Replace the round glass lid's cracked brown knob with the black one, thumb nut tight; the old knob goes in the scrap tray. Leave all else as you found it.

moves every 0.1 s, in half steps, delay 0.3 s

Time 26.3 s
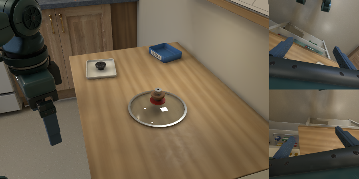C534 R455585343499600500445500583110e422536276 L402575409500600500444500583110e341533451

hold
B502502498
B509506491
B518511482
B527517474
B534522467
B542527459
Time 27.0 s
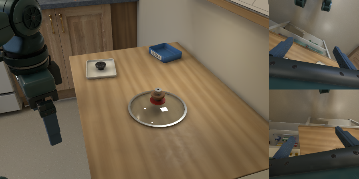C534 R455585344499600500446500584110e422536277 L403574410500600500446500584110e342533452

B548530452
B553532449
B555534447
B556534445
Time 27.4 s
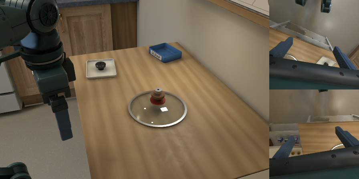C534 R462585348499600500455500589110e422536284 L417574419500600500455500589110e358533466

B555534445
B554533447
B550531451
B546528455
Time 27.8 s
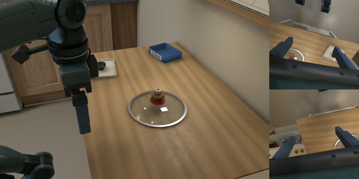C534 R472585352499600500470500595110e422536295 L439574430500600500469500595110e387533485

B540525461
B532521468
B524516476
B515510485
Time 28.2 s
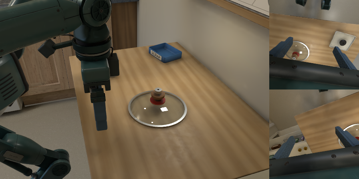C534 R481585355499600500483500599110e424536305 L460575436499600500483500598110e418533498

B506504493
hold
hold
hold
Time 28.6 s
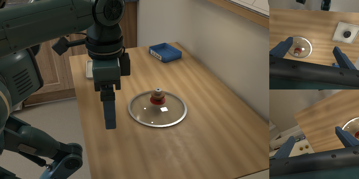C534 R486585356499600500489500599110e426536311 L469575438499600500489500599110e434533503

hold
hold
hold
hold
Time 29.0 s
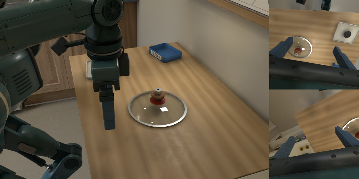C534 R485585355499600500489500599110e426536310 L469575438500600500489500599110e434533503

R501498499501502499500
R500496497503506497500
R501492496504510496500
R501488493505514494500
R502484491507518493500
R502482489508522491500
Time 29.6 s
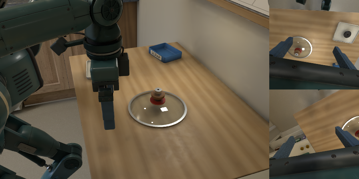C534 R486585355501600501492499600110e425536310 L469575438500600500489500599110e434533503

R502478489511526488500
R502474486512530487500e467506483
R501472484516532485500e462508482
R501468484519536485500
